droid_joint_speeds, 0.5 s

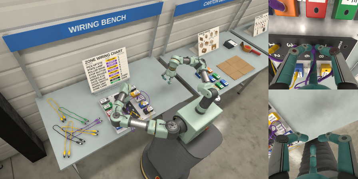R joints 96 35 -74 112 -128 135 -2, 438 -150 236, 0 0 -100, -87 -50 0, 29, tips 0 -23 133, 19 12 132, -19 11 132. L joints 81 45 -83 98 -133 109 48, 523 252 69, 3 -1 -100, 86 51 2, 8, tips 0 14 146, 10 -6 146, -10 -5 146. Torso joints 373. Base. Camera -163 764 1332, 48 -42 -77, -58 -81 9

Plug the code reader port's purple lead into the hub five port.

[0.00, 0.00, 0.00, 0.00, 0.00, 0.00, 0.00, 0.79, 0.000, 0.000, 0.000, 0.000, 0.000, 0.000, 0.000, 0.000, 0.000, 0.00, 0.00, 0.00, 0.00, 0.00, 0.00, 0.00, 0.88, 0.000, 0.044, 0.019, 0.049, -0.034, 0.029, -0.048, -0.030, 0.027, 0.000, 0.000, 0.000, 0.000]
